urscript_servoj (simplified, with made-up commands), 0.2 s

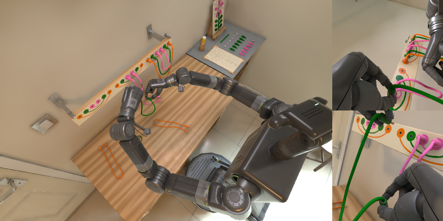R joints 70 17 -50 80 69 -44 14, 611 67 347, 18 61 -77, 70 47 53, 2, tips 15 33 124, 16 57 126, 7 45 63, -10 42 56, -22 42 51. L joints 65 22 -10 85 80 -69 -59, 611 138 483, 71 -44 -56, 1 79 -61, 2, tips 13 -35 125, 16 -58 126, 7 -44 64, -10 -43 56, -22 -42 52. Torso joints 333. Base. Camera 208 368 1100, 32 -35 -88, -77 -64 -2
right: servoj([1.2176, 0.3007, -0.8752, 1.3927, 1.1983, -0.7660, 0.2431])
right: rq_move(249)
right: set_thumb([0.015, 0.033, 0.124])
right: set_index([0.016, 0.057, 0.126])
right: set_middle([0.007, 0.045, 0.063])
right: set_ring([-0.010, 0.042, 0.056])
right: set_little([-0.022, 0.042, 0.051])
left: servoj([1.1341, 0.3876, -0.1766, 1.4896, 1.4021, -1.2016, -1.0249])
left: rq_move(250)
left: set_thumb([0.013, -0.035, 0.125])
left: set_index([0.016, -0.058, 0.126])
left: set_middle([0.007, -0.044, 0.064])
left: set_ring([-0.010, -0.043, 0.056])
left: set_little([-0.022, -0.042, 0.052])
set_torso([0.333])
set_base([0.000, 0.000, 0.0000])

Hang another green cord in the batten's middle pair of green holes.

right: servoj([1.3027, 0.3050, -0.8599, 1.3543, 1.2653, -0.7867, 0.0557])
right: rq_move(254)
right: set_thumb([0.017, 0.047, 0.120])
right: set_index([0.019, 0.042, 0.120])
right: set_middle([0.007, 0.044, 0.064])
right: set_ring([-0.011, 0.042, 0.057])
right: set_little([-0.021, 0.042, 0.051])
left: servoj([1.1456, 0.3709, -0.1723, 1.4556, 1.3993, -1.1797, -1.0289])
left: rq_move(255)
left: set_thumb([0.014, -0.045, 0.122])
left: set_index([0.017, -0.049, 0.123])
left: set_middle([0.007, -0.045, 0.063])
left: set_little([-0.021, -0.041, 0.051])
set_base([0.000, 0.000, 0.0001])
